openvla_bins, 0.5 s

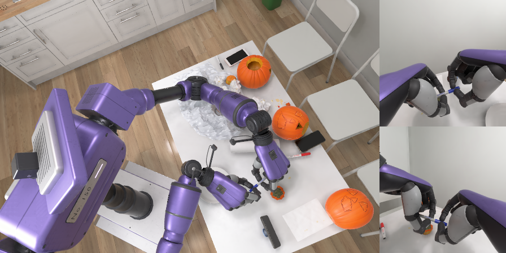R 311 306 1294, 74 16 65, 47 57 -68, 0, tips 31 64 195, 35 93 198, 11 76 113, -17 71 101, -38 72 92. L 351 275 1307, -3 62 78, -55 -66 50, 0, tips 30 -67 194, 31 -97 197, 12 -79 110, -17 -75 98, -39 -73 89. Camera 1489, -17 -39 -91

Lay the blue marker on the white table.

120 134 128 128 128 128 0 128 128 128 128 128 128 128 129 127 128 130 127 127 129 127 133 125 129 127 127 129 0 128 128 128 128 128 128 128 128 128 128 128 128 128 128 128
